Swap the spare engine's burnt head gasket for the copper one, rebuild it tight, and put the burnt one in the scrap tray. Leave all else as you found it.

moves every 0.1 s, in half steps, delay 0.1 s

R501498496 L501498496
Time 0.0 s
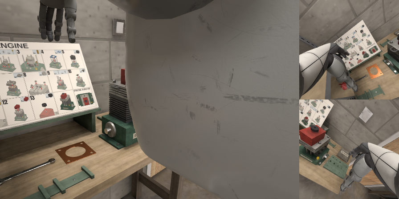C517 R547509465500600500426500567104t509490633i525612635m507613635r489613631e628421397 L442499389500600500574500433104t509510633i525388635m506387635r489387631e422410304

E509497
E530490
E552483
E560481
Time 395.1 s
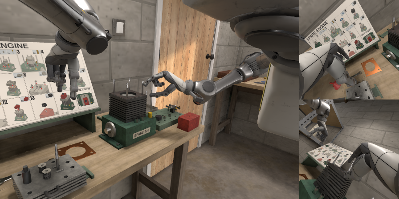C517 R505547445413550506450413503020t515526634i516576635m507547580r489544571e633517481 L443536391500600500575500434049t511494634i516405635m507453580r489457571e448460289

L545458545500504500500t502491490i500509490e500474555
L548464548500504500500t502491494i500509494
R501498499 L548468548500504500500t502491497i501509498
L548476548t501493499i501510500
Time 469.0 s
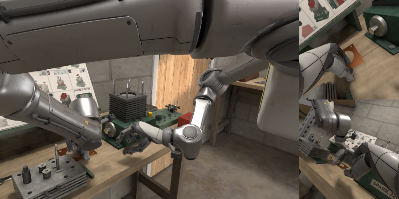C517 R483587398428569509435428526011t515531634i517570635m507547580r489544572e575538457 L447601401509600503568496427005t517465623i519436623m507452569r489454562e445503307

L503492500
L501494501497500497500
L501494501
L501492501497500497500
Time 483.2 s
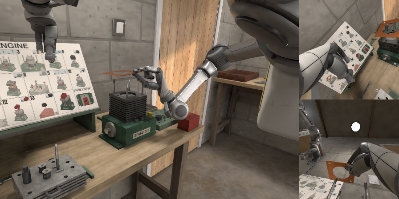C517 R491530440402480508520402496000t518547631i518558633m507549568r488547560e587511477 L429517398500600500537500407014t516471623i518428624m507453580r489457571e454442290

R523512530t500526486
R522512529500502503500t500526486
R521512525t500526486
R515508516t500526486
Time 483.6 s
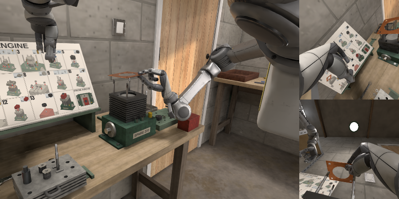C517 R495533446403479509521402496000t518547631i518558633m507549568r488547560e591512479 L429517398500600500537500407014t516471623i518428624m507453580r489457571e454442290

R507502507500500500500t500526486
Rt500526486
Rt500526486
Rt500526486
Rt500526486
Rt500526486
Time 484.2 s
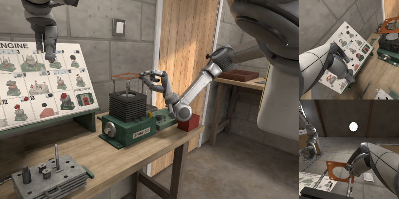C517 R496534447403479509520402496000t518547631i518558633m507549568r488547560e592513479 L429517398500600500537500407014t516471623i518428624m507453580r489457571e454442290

Rt500526486
Rt500526486
Rt500526486i506469480
R503500500500502500500t500526486
R501506499500508500500t500526486
R500512497500512500500t500526486
R500514497501510501500t500526486e505532490
R501512499500506503500t500526486e509532492
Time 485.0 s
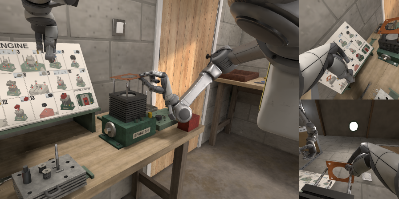C517 R496535447403480514520402495000t518547631i519558633m507549568r488547560e592515478 L429517398500600500537500407014t516471623i518428624m507453580r489457571e454442290

R503512500499504501500t500526486e509528492
R501512499t500526487e504522493
R501514499t500526487e502516493
R501512499t500526487
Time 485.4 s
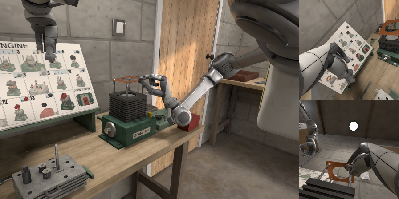C517 R496538447404479517520402495000t518547631i519558633m507549568r488547560e594520477 L429517398500600500537500407014t516471623i518428624m507453580r489457571e454442290

R503512500t500526486
R503512500t500526486
Rt500526487
Rt500526487
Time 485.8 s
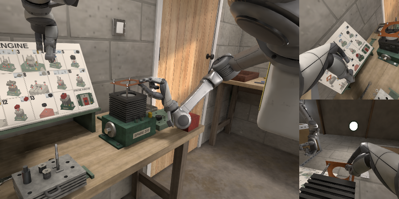C517 R496542447404479517520402495000t518547631i519558633m507549568r488547560e594523476 L429517398500600500537500407014t516471623i518428624m507453580r489457571e454442290

Rt500526487
Rt500526487
Rt500526487
Rt500526487
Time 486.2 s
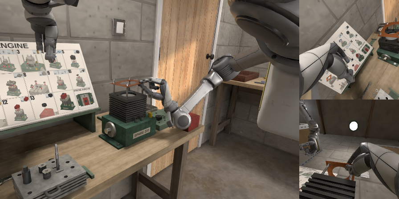C517 R496542447404479517520402495000t518546631i519558633m507549568r488547560e594523476 L429517398500600500537500407014t516471623i518428624m507453580r489457571e454442290

Rt499526487
Rt499526487
Rt499526487
R503500500501500499500t499526487
R503506500499500493500t499526487
R501512499498500486500t499526487
R501516499496500482500t499526487
R503518500496500479500t499526487
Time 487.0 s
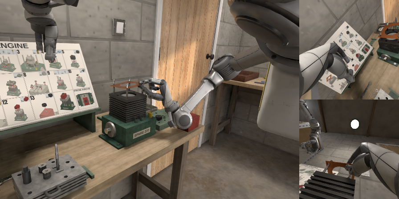C517 R496544447403485517515401495000t518547631i519558633m507549568r488547560e595522476 L429517398500600500537500407014t516471623i518428624m507453580r489457571e454442290

R501520499496500479500t499526487
R501518499496500479500t499526487
R501514499496500482500t499526487
R501510499498500486500t499517492i504478488
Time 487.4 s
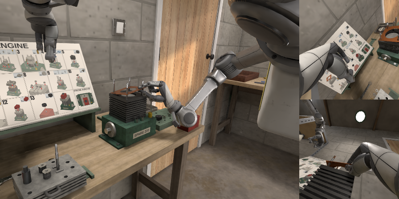C517 R496548447402500518499400498000t518546631i519557633m507549568r488547560e598520478 L429517398500600500537500407014t516471623i518428624m507453580r489457571e454442290

Rt500504499i501494498
Rt500499500i500501500
hold
Rt500498500i500499499
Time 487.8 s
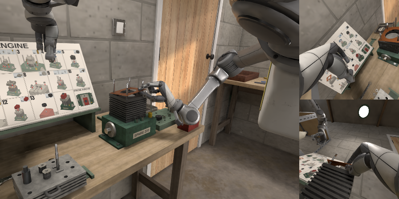C517 R496550447402507518493400500000t518547632i518560634m507549568r488547560e600518479 L429517398500600500537500407014t516471623i518428624m507453580r489457571e454442290

Rt499496500i500498499
Rt499493501i500500499
Rt498491501i500500499
Rt498490502
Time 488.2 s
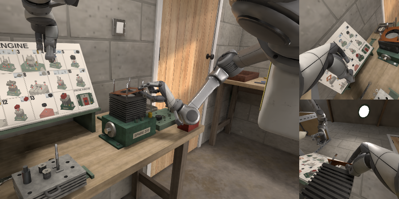C517 R496550447402507518492400500000t519548630i518563634m507549568r488547560e600518479 L429517398500600500537500407014t516471623i518428624m507453580r489457571e454442290

Rt498489502
Rt498488503
Rt498487503
R497500503
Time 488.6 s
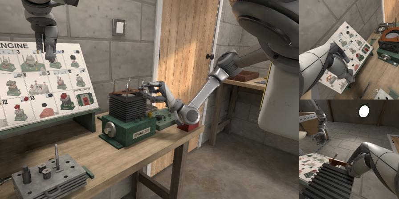C517 R496550447402507518492400500000t518546630i518563633m507549568r488547560e600518479 L429517398500600500537500407014t516471623i518428624m507453580r489457571e454442290

Rt497486504
R500498503i500499500
R501498501t497486504i500498500
R503498500
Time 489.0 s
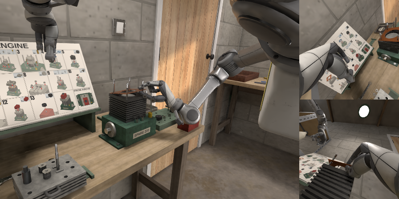C517 R496549447402507518492400500000t518543631i518562633m507549568r488547560e600518479 L429517398500600500537500407014t516471623i518428624m507453580r489457571e454442290

R503498500
R503496500t498488502
R506496497t498490502
R510496496
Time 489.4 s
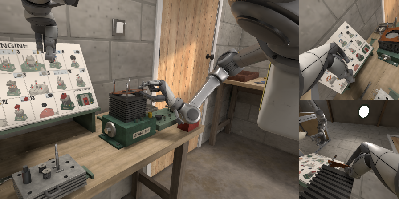C517 R496548447402507518492400500000t517538632i518561633m507548568r488547560e600517479 L429517398500600500537500407014t516471623i518428624m507453580r489457571e454442290

R513500493t499495501e497500500
R516500491t499498501
R516500491t500501500
R516500491t500503499
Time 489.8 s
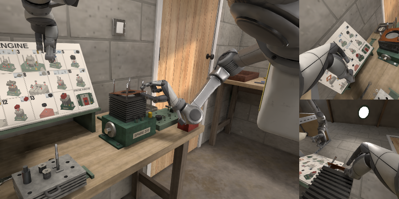C517 R499548445402507518493400499005t516533633i518561633m507548568r488547560e601517480 L429517398500600500537500407014t516471623i518428624m507453580r489457571e454442290

R516498491500500500500t501505499
R516496493499502496500t501505499m500500501
R517492498497504489500t500502500i500502501m500500502r500499503
R520486498493508481500t499497501i499505501m500497505r500499505
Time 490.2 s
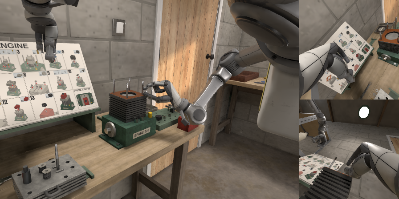C517 R502548444402510519490400500000t517539632i518561633m507548568r488547560e603517480 L429517398500600500537500407014t516471623i518428624m507453580r489457571e454442290

R527480499491510476500t499495502i499505502m500500505r500499506
R531478498489512471500i499504501m500500504r501499506e535462517
R534478498490512469500t499497501m500500502r501499505e534458515
R533478497490512469500i500501500m500500502r500498504e532460514
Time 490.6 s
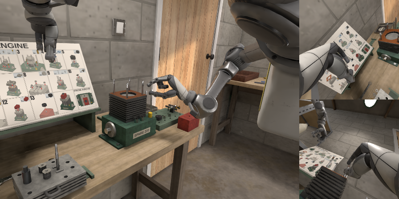C517 R507545444408530525472404508007t516534634i517567635m507547574r489545568e610511483 L429517398500600500537500407014t516471623i518428624m507453580r489457571e454442290

R533478497490512469500m500500502e531462512
R531476498490514469500i499501500m500500502r500499501e525464509
R530478499491512470500m500500502e520464506
R527480499491510473500m499500502
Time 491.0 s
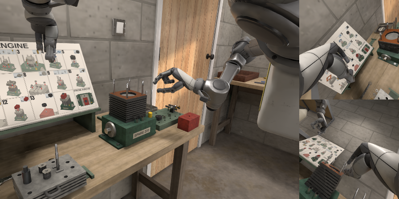C517 R514542444420552530451415519009t516533634i517568635m507547576r489543571e616503486 L429517398500600500537500407014t516471623i518428624m507453580r489457571e454442290

R521486499492508480500m499500502
R516490499496506487500m500500502
Rm500500502
Rm500500502
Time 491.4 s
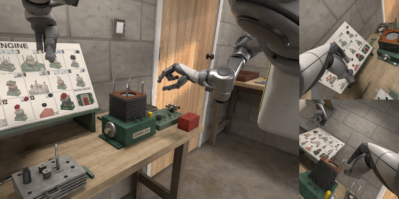C517 R518540444429564531441423526009t516533634i516569635m507547578r489543571e619497487 L429517398500600500537500407014t516471623i518428624m507453580r489457571e454442290

R501498499500500500500
hold
hold
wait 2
R501500499
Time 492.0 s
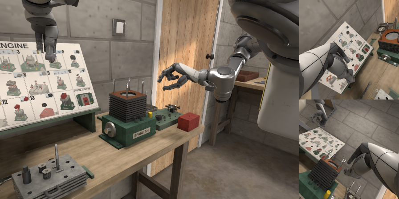C517 R518540444430564531441423526009t516533634i516569635m507547580r489543571e619497487 L429517398500600500537500407014t516471623i518428624m507453580r489457571e454442290

hold
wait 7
Lt500501501i500498503m500500502
Lt498508507i499489509m499499515
Lt495522512i501475512m498488536
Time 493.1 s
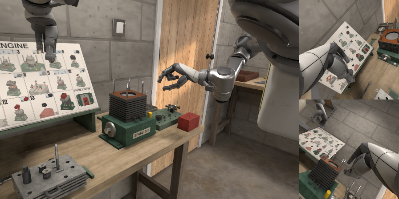C517 R518540444430564531441423526009t516533634i516569635m507547580r489543571e619497487 L429517398500600500537500407015t516471623i518427625m507453580r489457571e454442290

Lt494531509i504468507m498457548
Lt495529502i507476501m499443535
Li507491499m502452515
Li504495499m502474502
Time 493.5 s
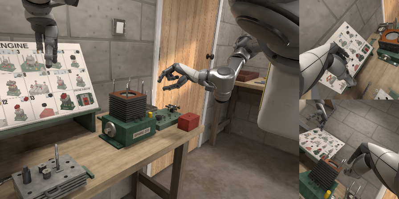C517 R518540444430564531441423526009t516533634i516569635m507547580r489543571e619497487 L429517398500600500537500407084t510503635i521392636m504413633r489457571e454442290

hold
Rt500499500 Lt500499500i501499500m501500500
R505494506497502497500i500501500 L505510490500498500500t501495500i500507500m500506500
R509488519493504490500 L506526475500492500500t501492500i500510500m500509500
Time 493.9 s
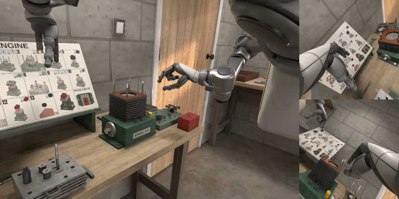C517 R518540444430564531441423526009t516532634i516569635m507547580r489543571e619497487 L429517398500600500537500407104t509509633i525388635m507388635r489457571e454442290

R515480533491506481500 L510544458500486500500t502491500i500511500m500510500
R519474543488508476500e538422502 L511560445500482500500t502490500i500509500m500510500
R523470550484508471500 L513572435500478500500t501494500m500511500
R524470554484510468500 L513578432500476500500t501494500i500505500m500505500
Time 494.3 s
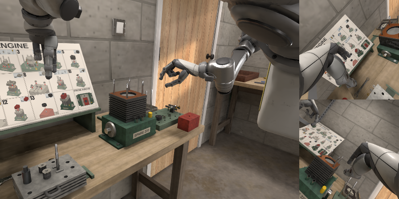C517 R521537451439574529434433533010t515532634i516570635m507547580r489543571e625487487 L430526391500600500545500411080t511498634i525402635m507401635r489457571e453447284

R525470556484510468500 L516578433500476500500t500497500i500501500m501500500
R525470559484510468500 L516578433500478500500t500492500i500504500m500501500r500500499
R525470556484510471500 L516578433500478500500t500498500i500502500m500502500r500500501
R523470553485510473500e530428480 L515578434500478500500t500497500i500502500r500500501
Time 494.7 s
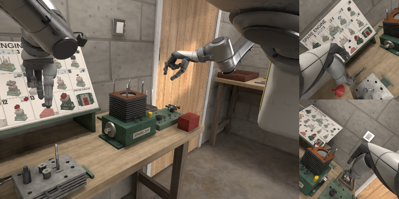C517 R527532462460589522423454545010t515532634i516570635m507547580r489543571e637469485 L433542376500600500560500420069t512491634i525406635m507406635r489457571e453457274

R519476543488508476500 L512574434500478500500t500501500e504536475
R513482531491506481500 L513572438500478500500e502532479
R509488519495504489500 L511558448500482500500e502528484
R505494509 L510542461500486500500
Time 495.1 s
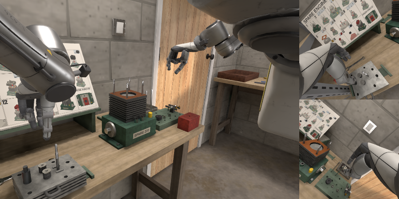C517 R531528471476596515420472553010t515532634i516570635m507547580r489543571e642457481 L435558363499600500572500431066t512490634i525408635m507408635r489457572e454465267

L506524478500492500500
hold
hold
hold
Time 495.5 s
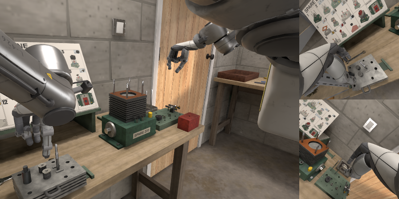C517 R531527472479597514420474554010t515532634i516570635m507547580r489543571e643456481 L436565357500600500577500436066t512490634i525408635m507408635r489457572e454468265

hold
L503516503
L504534507500502500500
L504544510
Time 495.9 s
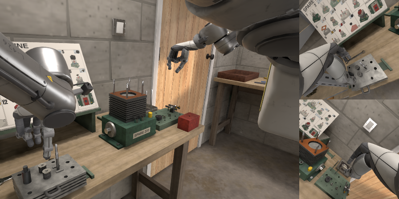C517 R532527472479597514420474554010t515532634i516570635m507547580r489543571e643456481 L437567358500600500576500436066t512490634i525408635m507408635r489457572e454469265

L504542507500502500500
L503538503
L503532500
L501528499
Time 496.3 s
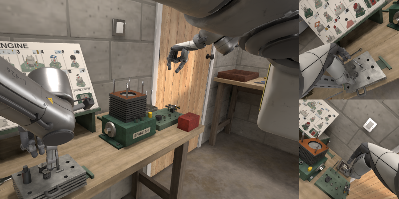C517 R531527473479597514420474554010t515532634i516570635m507547580r489543571e642456481 L437576360500600500576500435066t512490634i525408635m507408635r489457572e451475269

L501528499e493516515
L503528500
L501524499
L501514499
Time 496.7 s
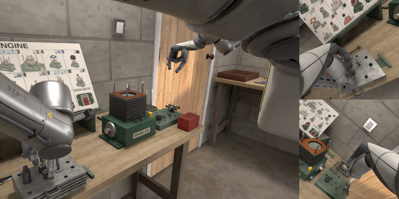C517 R531527473479597514420474554010t515532634i516570635m507547580r489543571e643456481 L437582360500600500576500435066t512490634i525408635m507408635r489457572e450478272

hold
hold
hold
Lt501496500i500504500m500503500
Lt501494500i500505500m500505500
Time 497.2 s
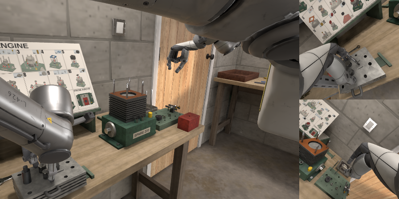C517 R531527472479597514420474554010t515532634i516570635m507547580r489543571e643456481 L437584360500600500576500435066t512490634i525408635m507408635r489457572e450480272

Li500505500m500505500
Lt501495500i500505500m500505500
Li500505500m500505500
Lt501496500i500505500m500505500
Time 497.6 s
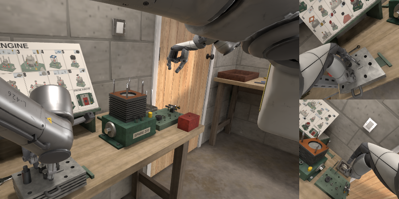C517 R531527472479597514420474554010t515532634i516570635m507547580r489543571e643456481 L437584360500600500576500435052t513483634i525415635m507415635r489457572e450480272

Lt500502500i500505500m500505500
Li500505500m500505500
Li500505500m500501500
Li500505500m500499500
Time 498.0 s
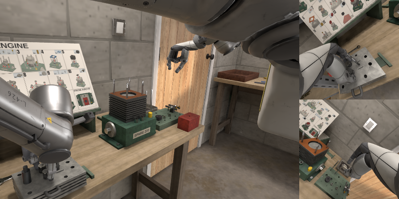C517 R531527473479597514420474554010t515532634i516570635m507547580r489543571e643456481 L437584360500600500576500435048t513485634i525422635m507419636r489457572e450480272

Li500502500
Lt500495500m500503499r500500499
Lt501490500i500503499m500506499r500500497
Lt501488499i499505499m500507499
Lt500489499r500500497
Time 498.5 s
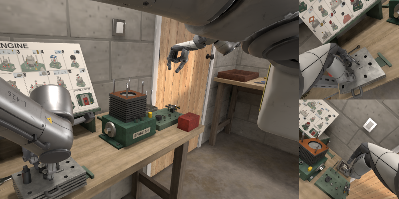C517 R531527472479597514420474554010t515532634i516570635m507547580r489543571e643456481 L437584360500600500576500435044t513482634i526424635m507420635r489457570e450480272

Lt501488498i499506499m500508498r500500497
L501500499500502500500t500488499r500500497
L501498499500504500500t500489499r500499497
L501498499t500488498r500499497
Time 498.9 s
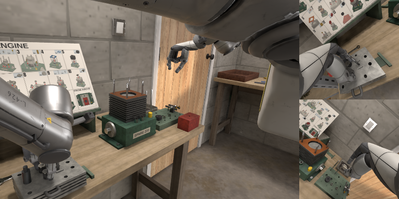C517 R531527473479597514420474554010t515532634i516570635m507547580r489543571e643456481 L437584360500600500575500434043t513482634i525424635m507420635r489456566e450480272

L501500499500498500500t500488498r500499497
Lt500488498r500499497
L501498499500502500500t500488498
Lt500489498r500499498
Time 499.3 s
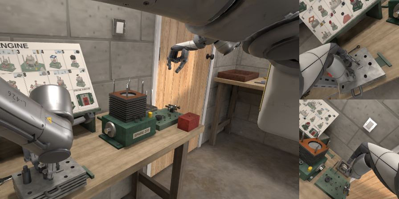C517 R531527473479597514420474554010t515532634i516570635m507547580r489543571e643456481 L437584360500600500575500434043t513482634i526424635m507420635r489455562e450480272

L501498499500500500500t500489498m500508498r500499499
L501498499500496500500t500488499r500499499
Lt500488499
Lt500488499
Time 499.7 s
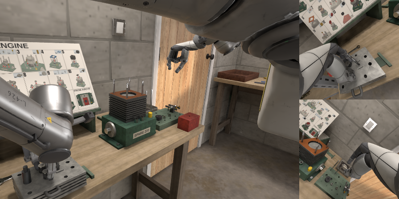C517 R531527473479597514420474554010t515532634i516570635m507547580r489543571e643456481 L437584360500600500576500435043t513482634i526424635m507420635r489454560e450480272

Lt500488498
Lt500488498
Lt500488498
Lt500488498
Lt500488498
Lt500488498
Lt500488498
Lt500488498
Lt500488498
Lt500491499i500504499m500506499
Lt500497500i500501500m500502500
Lt500501500i500499500m500499500
L501500499
Lt500501500i500499500m500499500
Lt500501500m500499500
Lt500503500i499497500m500497500
L501498499t499505500i499490500m500494500r500501503
Lt499508500i499485500m500491500r500501506
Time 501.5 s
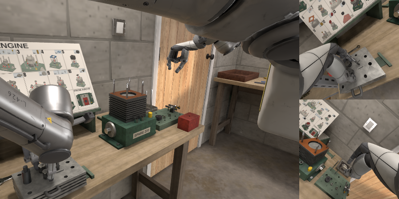C517 R531527472479597514420474554010t515532634i516570635m507547580r489543571e643456481 L437584359500600500576500435049t513484634i526422635m507417636r489454560e450480272

Lt499505500i500490500r500501506
Lt500502500r500501506
Lt500499500r500501505
Lr500501504
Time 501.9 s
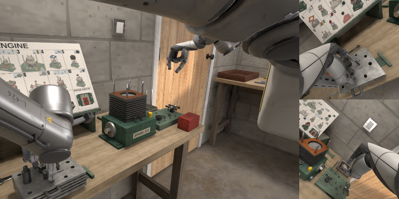C517 R531527472479597514420474554010t515532634i516570635m507547580r489543571e643456481 L437584359500600500576500435066t512491634i525408636m507408636r489455567e450480272

L501498499501502501500
L501498499501504501500
L501498499500502500500
L501498499500498500500
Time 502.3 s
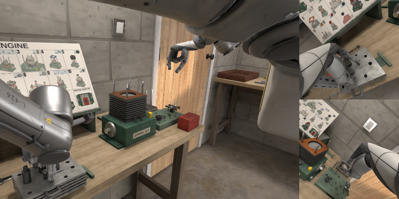C517 R531527472479597514420474554010t515532634i516570635m507547580r489543571e643456481 L437584359500600500575500434066t512490634i525408636m507408636r489456571e450480271

hold
L501498499
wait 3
Lt501497500i500503500m500504500
Lt501495500i500505500m500505500
